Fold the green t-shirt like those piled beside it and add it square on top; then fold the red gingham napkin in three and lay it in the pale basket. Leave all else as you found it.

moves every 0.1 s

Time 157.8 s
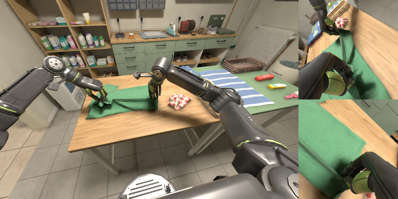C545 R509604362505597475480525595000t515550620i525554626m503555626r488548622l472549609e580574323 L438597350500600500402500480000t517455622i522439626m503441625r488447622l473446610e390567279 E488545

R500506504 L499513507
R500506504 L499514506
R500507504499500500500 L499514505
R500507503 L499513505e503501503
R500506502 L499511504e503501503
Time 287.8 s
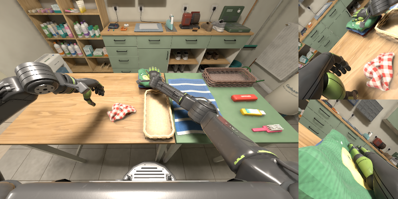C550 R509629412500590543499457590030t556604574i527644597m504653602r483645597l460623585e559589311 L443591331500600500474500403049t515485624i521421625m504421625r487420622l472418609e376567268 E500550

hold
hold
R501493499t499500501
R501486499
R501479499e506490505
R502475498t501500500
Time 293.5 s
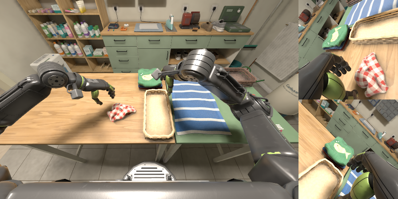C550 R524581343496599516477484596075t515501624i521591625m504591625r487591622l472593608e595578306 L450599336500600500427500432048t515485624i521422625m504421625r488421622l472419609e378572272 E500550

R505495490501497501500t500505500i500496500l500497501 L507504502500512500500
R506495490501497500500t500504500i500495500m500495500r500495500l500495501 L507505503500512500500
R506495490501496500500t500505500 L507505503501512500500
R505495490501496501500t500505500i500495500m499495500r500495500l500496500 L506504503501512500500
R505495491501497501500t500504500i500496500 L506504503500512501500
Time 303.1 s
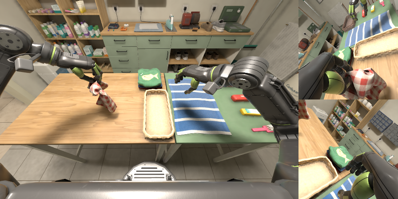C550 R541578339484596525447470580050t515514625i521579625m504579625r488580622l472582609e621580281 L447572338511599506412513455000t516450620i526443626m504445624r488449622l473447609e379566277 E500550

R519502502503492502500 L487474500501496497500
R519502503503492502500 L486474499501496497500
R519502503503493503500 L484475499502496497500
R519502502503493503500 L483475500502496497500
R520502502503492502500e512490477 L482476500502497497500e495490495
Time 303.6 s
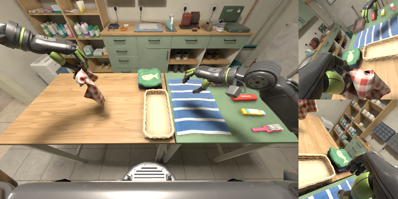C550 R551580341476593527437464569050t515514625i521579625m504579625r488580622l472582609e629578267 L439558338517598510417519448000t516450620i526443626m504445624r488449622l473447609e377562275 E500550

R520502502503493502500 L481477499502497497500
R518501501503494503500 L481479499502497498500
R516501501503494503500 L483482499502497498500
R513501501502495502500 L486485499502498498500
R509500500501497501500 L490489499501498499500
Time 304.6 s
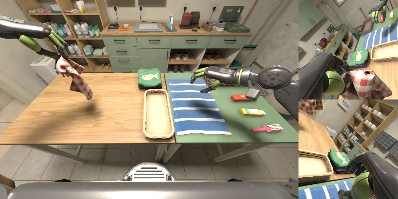C550 R561581342467590527431457558050t515514625i521579625m504579625r488580622l472582609e633574257 L428546339521597515421526444000t516450620i526443626m504445624r488449622l473447609e376558272 E500550

hold
hold
R499500499
hold
hold
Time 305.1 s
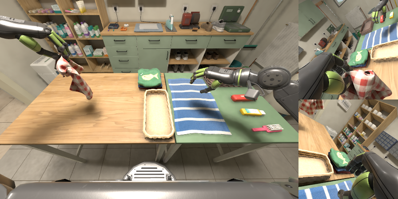C550 R561581342467590527431457558050t515514625i521579625m504579625r488580622l472582609e633574258 L428546339521597515421526444000t516450620i526443626m504445624r488449622l473447609e376558272 E500550

hold
hold
hold
L501499499 B500501500
L502499499 B499502500
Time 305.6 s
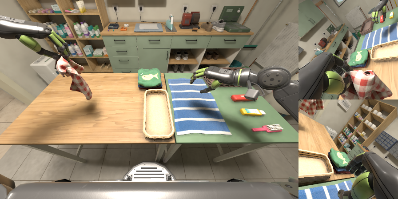C550 R561581342467590527431457558050t515514625i521579625m504579625r488580622l472582609e633574258 L428546339521597515421526444000t516450620i526443626m504445624r488449622l473447609e376558272 E500550

L503499500 B499503500
L503499500 B499503500
L504499500 B499504500
L505499500 B499505500
L505499501 B498506500
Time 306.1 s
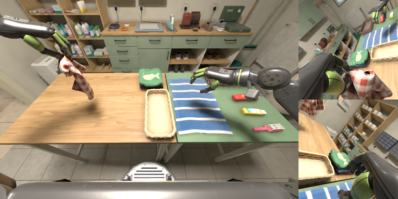C550 R561581342467590527431457558050t515514625i521579625m504579625r488580622l472582609e633574258 L430546340521597515421525444000t516450620i526443626m504445624r488449622l473447609e376558274 E500550

L506499501 B498506500
R500499498 L507499501 B498507500
L508499501 B498508500
L509499502 B497509500
L509499502 B497509500
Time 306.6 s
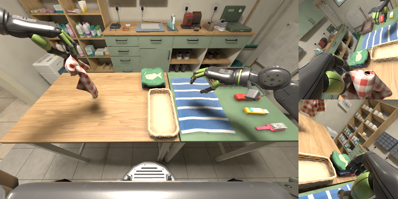C550 R561582342467590527431457558050t515514625i521579625m504579625r488580622l472582609e633574257 L435546341521597515421525444000t516450620i526443626m504445624r488449622l473447609e378558276 E500550

L510499502 B497510500
L510499502 B497511500
L511499502 B497511500
L511499502 B497512500
L512499503 B496512501
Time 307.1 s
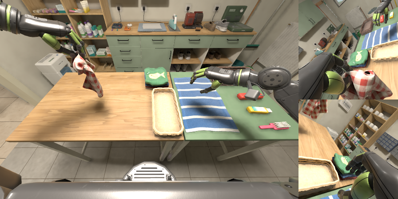C550 R561582342467590527431457558050t515514625i521579625m504579625r488580622l472582609e633574257 L441546343521597515421525444000t516450620i526443626m504445624r488449622l473447609e381558281 E500550

L512499503 B496513501
L513499502501500499500 B496513500
L514499503 B496514500
L514499503 B496514500
L514498503500500500500 B496515500
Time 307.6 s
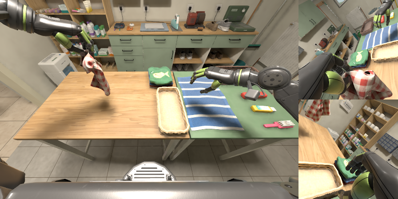C550 R561581342467590527431457558050t515514625i521579625m504579625r488580622l472582609e633574258 L449546345521597515421526445000t516450620i526443626m504445624r488449622l473447609e384559285 E500550

L514499504 B495515500
L515499504 B495515500
L515499502 B495515500
L516499503 B496516500
L516499504 B496516500
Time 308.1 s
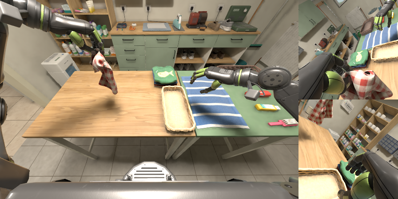C550 R561581342467590527431457558050t515514625i521579625m504579625r488580622l472582609e633574257 L456546347521597515421526445000t516450620i526443626m504445624r488449622l473447609e387558291 E500550

L515499505 B495516500
L515499504 B495516500
L516498502 B495517500
L516499503 B495517500
L515499504 B495516500
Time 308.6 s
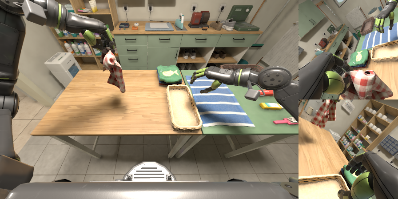C550 R561581342467590527431457558050t515514625i521579625m504579625r488580622l472582609e634574257 L466546350521597515421526445000t516450620i526443626m504445624r488449622l473447609e393557297 E500550

L515499504e508496508 B495516501
L517499504 B495516501
L516499504 B495516500
L515499504 B496516500
L515498504 B496516500
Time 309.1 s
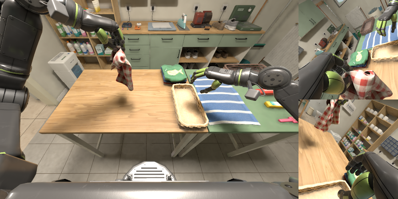C550 R561581342467590527431457558050t515514625i521579625m504579625r488580622l472582609e633574257 L475546353521597515421526445000t516450620i526443626m504445624r488449622l473447609e399556302 E500550

L514499504 B495516500
L515499503 B495515500
L514498502 B496515500
L514499503 B496515500
L513500504 B496514500
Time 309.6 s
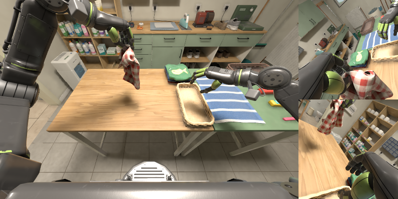C550 R561581342467590527431457558050t515514625i521579625m504579625r488580622l472582609e633574257 L484546355521597515421526445000t516450620i526443626m504445624r488449622l473447609e404554306 E500550

L512499503 B496513500
L513498502 B496513500
L513499502 B496513500
L511499502 B496513500
L510499503 B496512500
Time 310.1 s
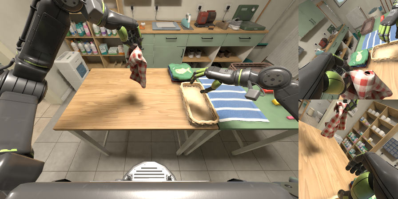C550 R561581342467590527431457558050t515514625i521579625m504579625r488580622l472582609e633574257 L491546357521597515421526445000t516450620i526443626m504445624r488449622l473447609e409553310 E500550

L509499503 B497511500
L510499502 B497510500
L510499502 B497510500
L509499501 B497509501
L507498501 B498509501
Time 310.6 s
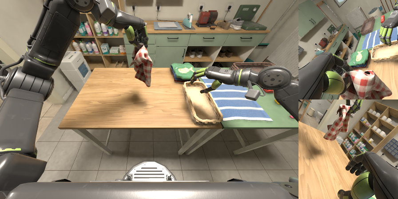C550 R561581342467590527431457558050t515514625i521579625m504579625r488580622l472582609e633574257 L496546359521597515421526444000t516450620i526443626m504445624r488449622l473447609e414553312 E500550

L506498501 B498508500
L505499501 B498507499
L505500501 B498506500
L506499500 B498506500
L504498500 B498505500
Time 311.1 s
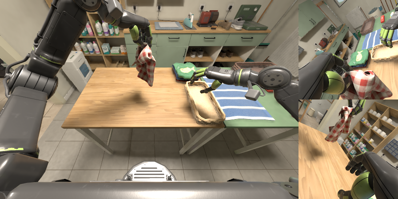C550 R561581342467590527431457558050t515514625i521579625m504579625r488580622l472582609e633574257 L500546360521597515421526445000t516450620i526443626m504445624r488449622l473447609e416552313 E500550

L502499500 B499504500
L502499500 B499503500
L502499500 B499503500
hold
L499499499
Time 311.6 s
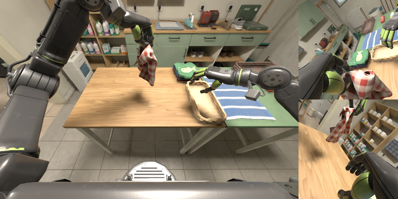C550 R561581342467590527431457558050t515514625i521579625m504579625r488580622l472582609e633574257 L501546360521597515421526444000t516450620i526443626m504445624r488449622l473447609e418552314 E500550

hold
hold
hold
hold
hold
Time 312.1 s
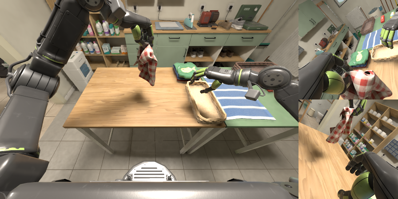C550 R561581342467590527431457558050t515514625i521579625m504579625r488580622l472582609e632574257 L501546361521597515421526445000t516450620i526443626m504445624r488449622l473447609e417552314 E500550

hold
hold
hold
hold
hold
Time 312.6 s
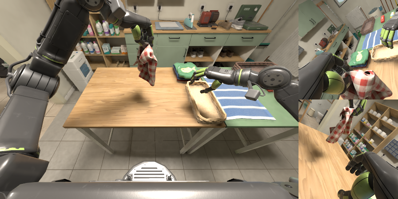C550 R561581342467590527431457558050t515514625i521579625m504579625r488580622l472582609e632574257 L501546361521597515421526445000t516450620i526443626m504445624r488449622l473447609e417552314 E500550

hold
R499494499e500496500 L499494499e500496500
R499486499e500488500 L499486499e500488500
R499479499e500481501 L499479499e501480500
R499475499e500480502 L499475499e501477501
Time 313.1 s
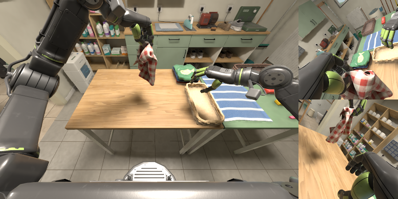C550 R561581342467590527431457558050t515514625i521579625m504579625r488580622l472582609e632574257 L501545361521597515421526445000t516450620i526443626m504445624r488449622l473447609e417551314 E500550

R499476499e499482502 L499476499e502479501
R499478499e499481501 L499478498e501480500
R499483499e500480499 L499483498e499482500
R499490499e500486498 L498490499e498489499
hold
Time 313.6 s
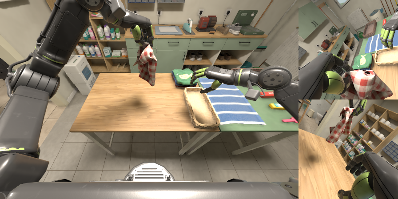C550 R561582342467590527431457558050t515514625i521579625m504579625r488580622l472582609e632575257 L501547361521597515421526444000t516450620i526443626m504445624r488449622l473447609e417552313 E500550

hold
hold
hold
hold
hold
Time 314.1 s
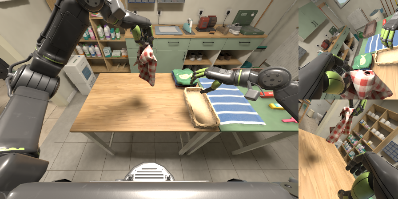C550 R561582342467590527431457558050t515514625i521579625m504579625r488580622l472582609e632574257 L501546361521597515421526445000t516450620i526443626m504445624r488449622l473447609e417552313 E500550

R497499500498499501500 L499499499500501500500
R496498501496499502500 L499499499500503500500
R494498503494498503500 L499499499500505500500
R492498504492497504500 L499499499500506500500
R491499505490497505500 L499499499500507500500
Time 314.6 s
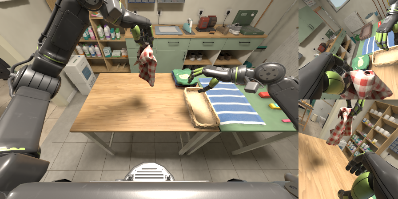C550 R558581343461591516431460560050t515514625i521579625m504579625r488580622l472582609e630578263 L501546361522597513417525451000t516450620i526443626m504445624r488449622l473447609e418552314 E500550

R490499505489498505500 L499499499500508499500
R489498505489497505500 L498499499500508499500
R489498505489497505500t500501500r500498500l500498500 L498498499500508500500
R490499506489498505500t501507499i500497500m500499500 L499498499500507500500
R490499506489499506500t500501500i501500500m500500501r500498500 L500499499500507500500
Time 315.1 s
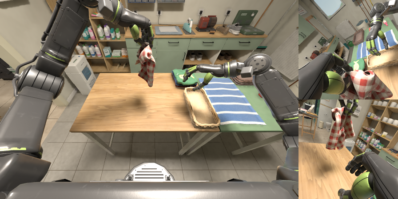C550 R553581346452588494432467565045t515518624i521578625m504579625r488579622l472580609e624582274 L501546360524597510411526464000t516450620i526443626m504445624r488449622l473447609e420553314 E500550

R490500506489499506500t500508499i500496500m500498500 L499499499500508500500
R490500506489498506500t500498500i500499500 L499499499500508500500
R489499506489499506500 L499499499500507500500
R489499506490499506500i500501500 L499499499500507500500
R489500506490499506500 L498499498500508500500
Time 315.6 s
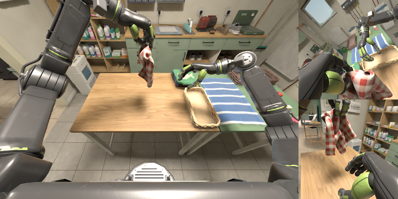C550 R547581349442578476434473570045t515517624i521577625m504577625r488578622l472580609e617584282 L501546360525597506406526477000t516450620i526443626m504445624r488449622l473447609e423553315 E500550

R488500506489500506500 L499499499500508500500
R488500506489500506500 L499499499500507500500
R489500506490500507500 L499498499500507500500
R489500506490501507500 L499498499500507500500
R488501506489501506500 L499499499500507500500
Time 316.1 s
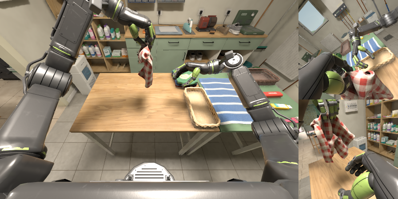C550 R541582353433563461437480575045t515517624i521577625m504577625r488578622l472580609e611587288 L501546360526597502404526491000t516449620i526443626m504445624r488449622l473447609e426552316 E500550

R488501506489501506500 L499499498500507500500
R488501506490501507500 L499499499501507500500
R488501506490501507500 L499499499501507500500
R488501506490502507500 L499499499500507500500
R488501506490502507500 L499499499500507500500
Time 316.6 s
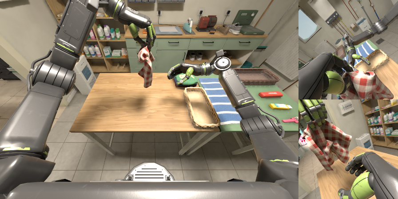C550 R535582356426547452441487579045t515517624i521577625m504577625r488578622l472580609e605590292 L501546360526597500403526503000t516449620i526443626m504445624r488449622l473447609e430551317 E500550

R488502506490502507500 L499499498500507500500
R487502506490502507500 L499499499500507500500m501508497
R487502506491503508500 L499499499500507500500
R487502506491503508500 L499498498500507500500
R487502506490503507500 L499498499500507500500t503479488
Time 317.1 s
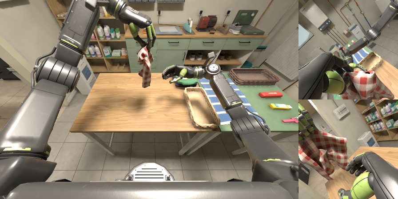C550 R527583360418523448446495584045t515517624i521577625m504577625r488578622l472580609e599594294 L501546360526597495405526517000t516449620i526443626m504445625r488449622l473447609e434549318 E500550

R488501506491503507500 L499499499500506500500
R489501505492503506500e494505501 L499500498500505500500e504491500
R491501503494503505500 L499499498500504500500e501491499
R494500501496502503500 L499498499500503500500e504492500
R496499500498501502500 Le503494500
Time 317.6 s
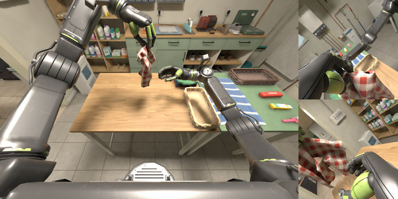C550 R523583363414509450450500587045t515517624i521577625m504577625r488578622l472580609e596597294 L501546360525597493407526525000t516449620i526443626m504445625r488449622l473447609e436545318 E500550

hold
hold
hold
hold
hold
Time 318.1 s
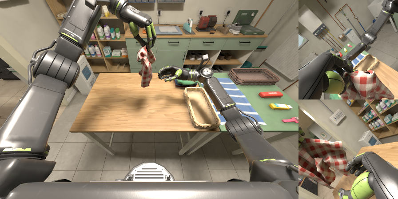C550 R523583363414509450450500587045t515517624i521577625m504577625r488578622l472580609e595597294 L501546360525597493407526525000t516449620i526443626m504445625r488449622l473447609e436544318 E500550

L498500498
R499498499
hold
hold
L499499498
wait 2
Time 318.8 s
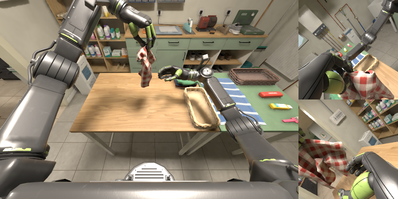C550 R523583363414509450450500587045t515517624i521577625m504577625r488578622l472580609e595597294 L501546360525597493407526525000t516449620i526443626m504445625r488449622l473447609e436545318 E500550

hold
hold
hold
R497499496500501500500
R495500494500503501500t500501500r500498500l500498500
R493501491500504501500t500507500i500497500m500499500
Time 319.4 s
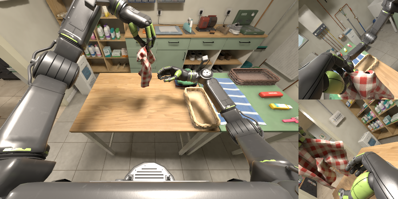C550 R522583362413508452452500588045t515517624i521577625m504577625r488578622l472579609e596598293 L501546360525597493407526525000t516449620i526443626m504445625r488449622l473447609e436545318 E500550

R491502489499505501500t500501500i500500501m500500501
R489501489499506502500t500508499i500495500m500497500
R488501488499506502500t500501500i500497500m500496500r500496500l500497500
R487501488500505501500t500507499i500495499m500498499
R487502489500504501500t500498501i500499500m500498500
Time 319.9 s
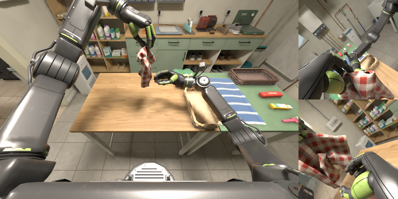C550 R515584356408505462462500592033t515524624i521571625m504574625r488573622l472576609e599603286 L501546360525597493407526525000t516449620i526443626m504445625r488449622l473447609e436545318 E500550

R486501490499503501500
R486500490499502501500i500501500
R486500491
R485499492
R484499493
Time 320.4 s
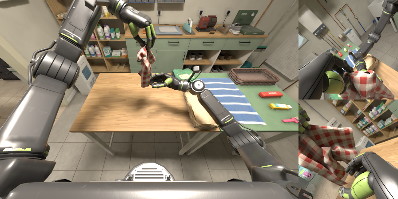C550 R507585352407504464464500593036t515521625i521572625m504573625r488572622l472575609e598605284 L501546360525597493407526525000t516449620i526443626m504445625r488449622l473447609e436545318 E500550

R484499493
R486498493
R487498494501500500500
R490499496
R493499497
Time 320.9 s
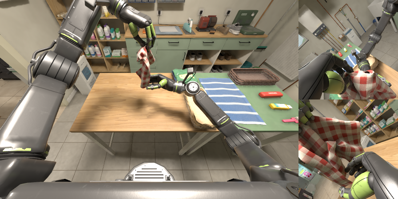C550 R501585350407504464464500593036t515521625i521572625m504573625r488572622l472575609e596606285 L501546360525597493407526525000t516449620i526443626m504445625r488449622l473447609e436545318 E500550

R496499498
R498499498
hold
hold
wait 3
Rt500502500r500496500l501495500
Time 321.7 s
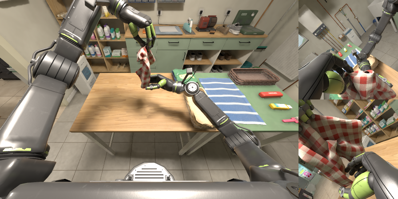C550 R500585350407504464464500593036t515521625i521572625m504573625r488572622l472575609e596607285 L501546360525597493407526525000t516449620i526443626m504445625r488449622l473447609e436545318 E500550

Rt500509498i500497499m500498499r500495500l501494500
Rt500503500i500497500m500497500r500498500l500498500
Rt500509498i500496500m500497500r500498500l500498500
Rt500500501i500498501m500497501
Rt500505499i500498500m500499500r500497500l500496500
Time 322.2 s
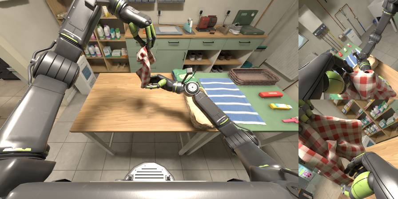C550 R500585350407504464464500593024t515529624i521568625m504569625r488568622l472570609e596607285 L501546360525597493407526525000t516449620i526443626m504445625r488449622l473447609e436545318 E500550

Rt501516495i500491498m500495498r500496500l500496500
Rt503527490i499486496m500492497r500496500l500496500
Rt503523491i499487496m500492498
Rt502515494i500491497m500494499r500497500l500497500
Rt502513494i500490497m500495499r500497500l500497500
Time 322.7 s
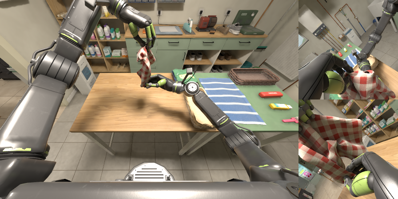C550 R500585350407504464464500593000t517548618i521560624m504560623r488562622l472564609e596607285 L501546360525597493407526525000t516449620i526443626m504445625r488449622l473447609e436545318 E500550

Rt502515493i500487496m500495499r500497500l500497500
Rt502515492i499486495m500495499r500497500l500497500
Rt502515492i499485495m500495499r500497500l500497500
Rt503515492i499484494m500495499r500497500l500497500
Rt503516492r500497500
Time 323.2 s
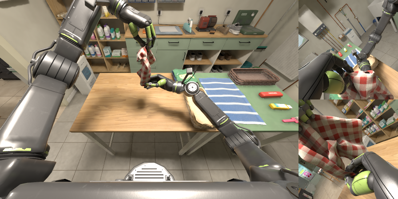C550 R500585350407504464464500593000t516551618i522560624m504556623r488557622l472559609e596607285 L501546360525597493407526525000t516449620i526443626m504445625r488449622l473447609e436545318 E500550

Ri498483494m500495499l500498500
Rt503516492m501495498r500498500
Rt503517491i498482493r500498500l500498500
Ri499481493m501495498l500498500
Rm500494498
Rr500499500
Rt504518490i500480492l501499500
